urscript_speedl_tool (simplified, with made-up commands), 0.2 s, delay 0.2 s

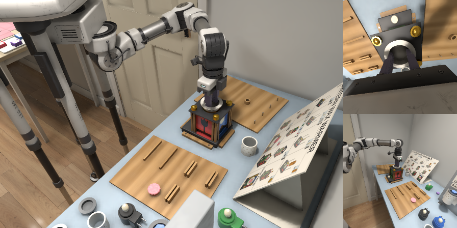R 94 601 722, 0 100 0, 62 0 78, 35. Base. Camera 754, -6 66 75, 100 8 0

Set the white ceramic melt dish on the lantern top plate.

speedl(in_tool([0.001, -0.001, 0.036, 0.00, 0.00, 0.00]), a=5)
rq_move(159)
set_base([0.000, 0.000, 0.00])
